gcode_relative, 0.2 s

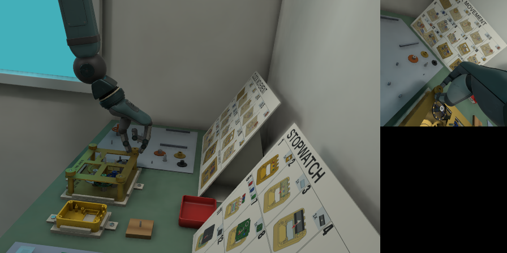R 551 -204 874, 0 0 -100, 91 -41 0, 7, tips 15 31 124, 15 61 125, 7 44 66. Base. Camera 258 -950 1230, 49 80 -33, 87 -49 10

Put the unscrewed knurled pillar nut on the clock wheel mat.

G91 G1 X-0.3 Y0.6 Z4.3 A0.0 B0.0 C0.0 S0.0
M100 (thumb) 0.0 -0.9 0.1
M100 (index) 0.0 1.0 0.6
